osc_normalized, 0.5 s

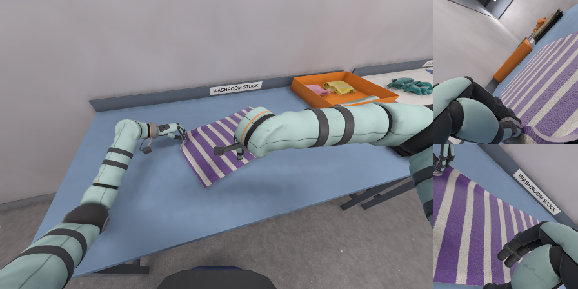R 479 -67 937, 0 0 -100, 100 0 0, 32, tips 13 17 104, 18 61 105, 4 62 105. L 641 147 842, 23 -45 -86, -40 76 -50, 0, tips 13 -35 105, 18 -42 105, 3 -40 106. Base. Head 0 36. Camera 191 1 1292, 67 0 -74, 0 -100 0

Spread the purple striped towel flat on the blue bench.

[0.000, 0.001, 0.000, 0.000, 0.000, 0.000, 0.21, 0.000, 0.000, 0.000, 0.000, 0.000, 0.000, 0.000, 0.000, 0.000, -0.014, 0.055, -0.001, 0.007, -0.006, 0.081, 1.00, 0.000, 0.000, 0.000, 0.000, 0.000, 0.000, 0.000, 0.000, 0.000, -0.028, 0.156, -0.087, 0.000, 0.000]
